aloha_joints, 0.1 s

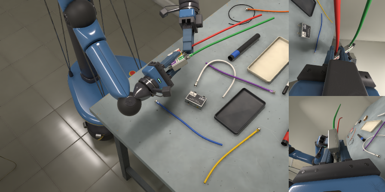R joints 20 29 40 94 -104 119, 571 -160 222, 14 98 15, 66 2 -75, 24. L joints -22 9 94 41 -49 29, 575 -107 226, 52 -75 -42, -1 -49 87, 21. Torso joints 775. Base. Camera 876 -720 932, -35 44 -83, 79 61 -1
[-0.391, 0.155, 1.636, 0.707, -0.860, 0.504, 0.23, 0.341, 0.499, 0.703, 1.640, -1.813, 2.084, 0.26, 0.775, 0.000, 0.000, 0.000]

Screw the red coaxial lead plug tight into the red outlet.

[-0.452, 0.232, 1.681, 0.377, -1.112, 0.924, 0.23, 0.341, 0.501, 0.699, 1.642, -1.814, 2.082, 0.01, 0.775, 0.000, 0.000, 0.000]
